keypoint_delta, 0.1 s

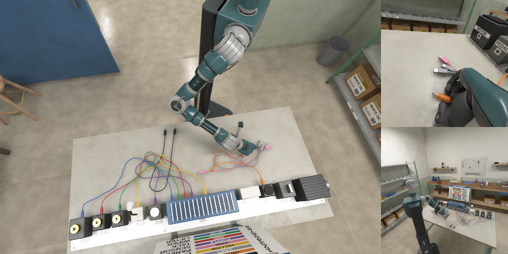R 342 1140 367, 18 91 37, 90 0 -43, 13, tips 17 28 106, 18 66 108, 7 44 74, -10 41 66, -21 39 60. Base. Camera 1142, 1 92 39, 100 -1 0

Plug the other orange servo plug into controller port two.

R500507501504501496496501500t500501500m500500500r500500500l500500500 B500500500
